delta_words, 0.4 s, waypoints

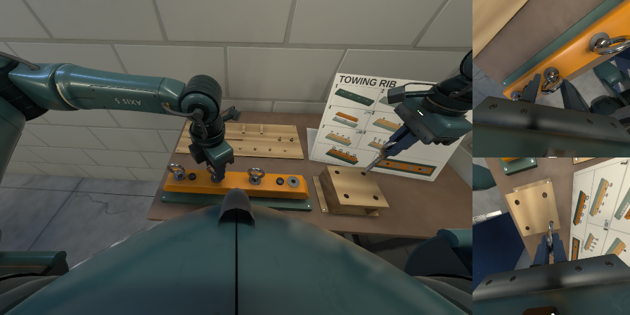R 393 300 263, 0 100 0, 6 0 100, 9. L -57 356 237, 0 100 0, 61 0 -79, 41. Base. Head 0 52. Camera 1332, 0 79 62, 100 0 0

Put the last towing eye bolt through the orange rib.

R left 79 up 33 near 14 ccw 9 close 9 L down 1 ccw 53 open 18 B500500500 E501500
